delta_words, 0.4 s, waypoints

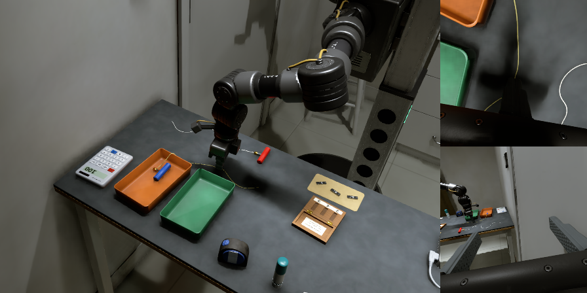R 211 593 1678, -67 7 -74, -74 -13 66, 110. L 49 895 902, -7 100 3, 37 0 93, 0. Camera 909, 4 67 74, 100 -6 0

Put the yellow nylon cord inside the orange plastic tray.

R right 0 L left 27 up 71 near 8 tipaway 5 tipleft 13
